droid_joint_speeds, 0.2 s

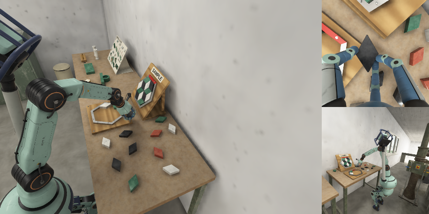R joints -31 11 105 -19 30 122, 475 265 83, 40 16 -90, 23 -97 -7, 33, tips 0 -53 147, 7 6 147, -10 6 148. Torso joints 151. Base. Camera 278 -595 871, 33 70 -63, 91 -41 3

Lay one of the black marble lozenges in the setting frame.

[-0.50, 0.04, 0.03, -0.26, -0.03, 0.31, 0.88, 0.000, 0.000, 0.000, 0.000, 0.000, 0.000, 0.000, 0.000, 0.000, 0.000, 0.000, 0.000, 0.00]
